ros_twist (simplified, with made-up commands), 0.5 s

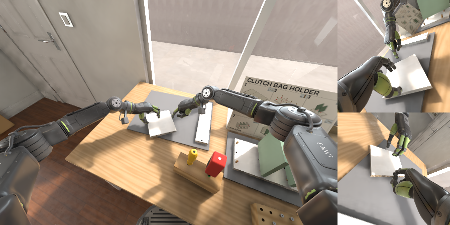R 574 -87 53, -1 0 -100, 34 94 0, 0, tips 33 78 94, 29 110 121, 5 41 64, -10 38 59, -22 38 55. L 555 93 65, 8 -31 -95, -42 85 -31, 56, tips 15 -11 124, 24 -82 125, 6 -82 125, -10 -40 67, -22 -39 60. Base. Head 0 47. Camera 104 1 607, 68 0 -74, 0 -100 0

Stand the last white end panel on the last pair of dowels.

right_twist: {linear: {x: -0.005, y: 0.016, z: -0.033}, angular: {x: 0.00, y: 0.00, z: 0.00}}
right_gripper: {position: 0.000}
right_thumb: {thumb_x: 0.000, thumb_y: 0.000, thumb_z: 0.000}
right_index: {index_x: 0.000, index_y: 0.000, index_z: 0.000}
right_middle: {middle_x: 0.000, middle_y: 0.000, middle_z: 0.000}
right_ring: {ring_x: 0.000, ring_y: 0.000, ring_z: 0.000}
right_little: {little_x: 0.000, little_y: 0.000, little_z: 0.000}
left_twist: {linear: {x: 0.004, y: -0.014, z: -0.032}, angular: {x: 0.00, y: 0.00, z: 0.00}}
left_gripper: {position: 0.056}
left_thumb: {thumb_x: 0.000, thumb_y: 0.000, thumb_z: 0.000}
left_index: {index_x: 0.000, index_y: 0.000, index_z: 0.000}
left_middle: {middle_x: 0.000, middle_y: 0.000, middle_z: 0.000}
left_ring: {ring_x: 0.000, ring_y: 0.000, ring_z: 0.000}
left_little: {little_x: 0.000, little_y: 0.000, little_z: 0.000}
cmd_vel: {linear: {x: 0.000, y: 0.000}, angular: {z: 0.000}}
head: {pan: 0.00, tilt: 0.00}
